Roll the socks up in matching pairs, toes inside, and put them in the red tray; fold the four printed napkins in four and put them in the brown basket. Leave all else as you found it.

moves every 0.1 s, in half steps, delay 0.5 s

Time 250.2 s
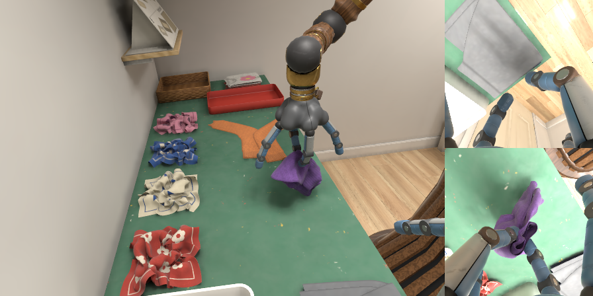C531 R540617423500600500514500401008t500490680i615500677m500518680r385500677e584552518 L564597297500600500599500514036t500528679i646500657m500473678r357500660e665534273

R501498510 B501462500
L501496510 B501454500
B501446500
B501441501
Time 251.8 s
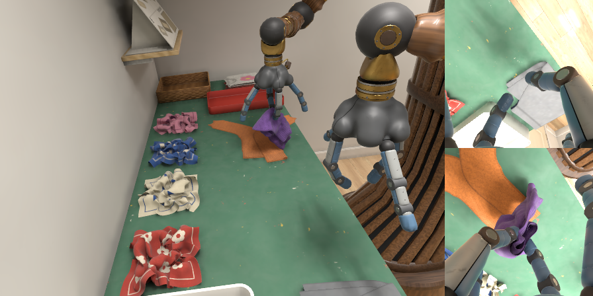C531 R533617502500600500515500401008t500490680i615500677m500518680r385500677e577552596 L557597376500600500599500514036t500528679i646500657m500473678r357500660e659534352

hold
hold
hold
hold
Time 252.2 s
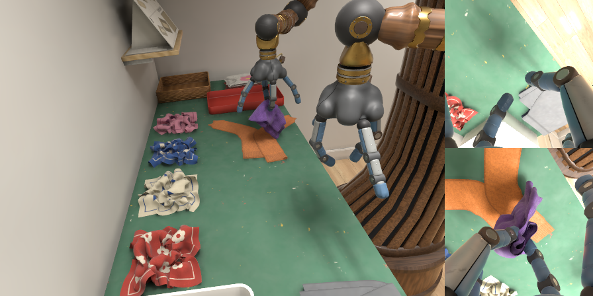C531 R531617518500600500515500401008t500490680i615500677m500518680r385500677e575552611 L556597392500600499599500514036t500528679i646500657m500473678r357500660e657534367

hold
hold
hold
hold
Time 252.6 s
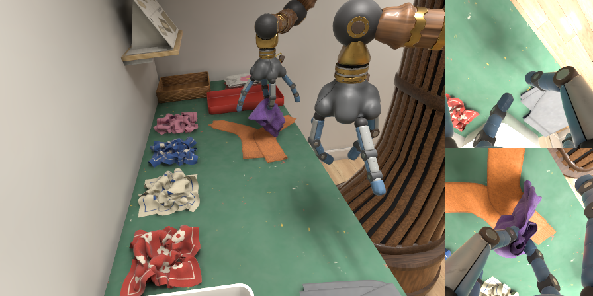C531 R531617517500600500515500401008t500490680i615500677m500518680r385500677e575552612 L556597392500600500599500514036t500528679i646500657m500473678r357500660e657534368

hold
L502498502
hold
R501498514
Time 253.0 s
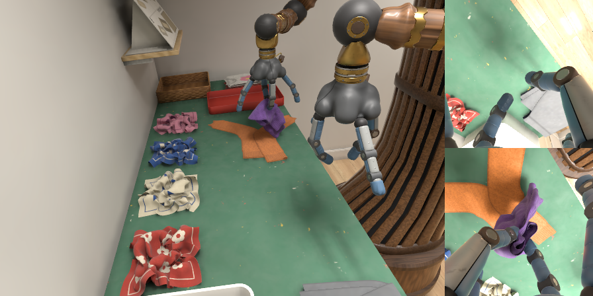C531 R531617518500600500515500401008t500490680i615500677m500518680r385500677e575552613 L556597393500600500599500514036t500528679i646500657m500473678r357500660e657534368

R501498548
R499498580500502500500
R499498592
R499500592500502500500
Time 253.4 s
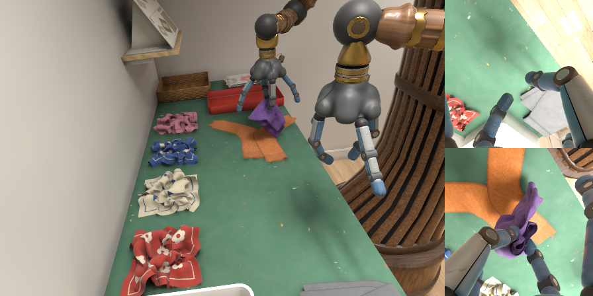C531 R531617518500600500515500401008t500490680i615500677m500518680r385500677e575552613 L556597392500600500599500514036t500528679i646500657m500473678r357500660e657534368

R497500588
R497498588
R497498590502502498500e529482558
R497498590e529480556
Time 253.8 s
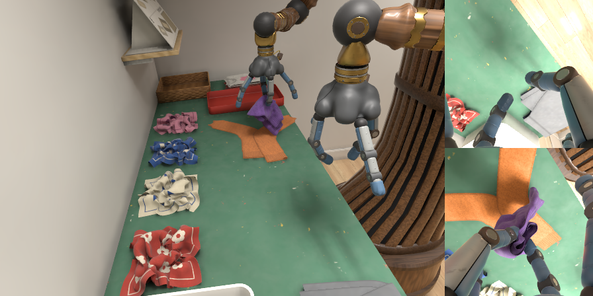C531 R531617532500600500514500401008t500490680i615500677m500518680r385500677e582553624 L556597392500600500599500514036t500528679i646500657m500473678r357500660e657534368

R499500590500502500500e533482552
R499500590500502500500
R499498590
R497498590502502498500
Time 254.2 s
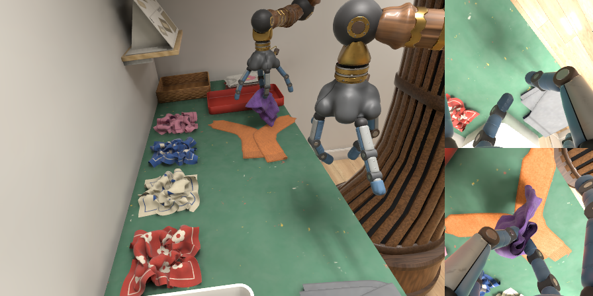C531 R530617552500600500513500401008t500490680i615500677m500518680r385500677e591550637 L556597392500600500599500514036t500528679i646500657m500473678r357500660e657534368

R497498588502504498500
R497498588
R497500590
R499500588500502500500
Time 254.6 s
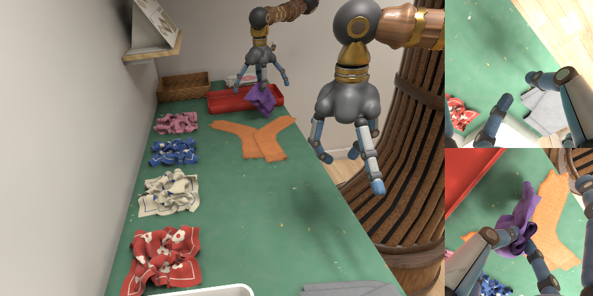C531 R530617571499600499512499401008t500490680i615500677m500518680r385500677e600546650 L556597392500600500599500514036t500528679i646500657m500473678r357500660e657534368

R499498590
R499498590500502500500
R499498588
R499500586502502500500
